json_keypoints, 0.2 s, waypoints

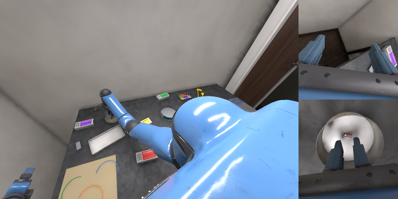R 698 -235 48, 9 4 -99, 98 15 10, 24. L 549 263 130, 81 8 -58, 40 -79 45, 94. Base. Head -46 41. Camera 88 -61 694, 52 -54 -66, -72 -69 0
{"right": {"points": [686.4, -240.1, 167.1, 676.0, -238.5, 45.5, 719.1, -232.0, 49.8]}, "left": {"points": [451.3, 253.7, 198.8, 571.7, 218.2, 155.4, 525.8, 308.8, 103.6]}, "base": [0.0, 0.0, 0.000], "head": [-0.808, 0.722]}

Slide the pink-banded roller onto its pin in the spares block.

{"right": {"points": [680.4, -236.4, 174.0, 677.2, -243.4, 52.3, 717.1, -226.4, 58.2]}, "left": {"points": [451.3, 253.5, 198.9, 571.8, 218.0, 155.4, 525.9, 308.6, 103.7]}, "head": [-0.807, 0.722]}
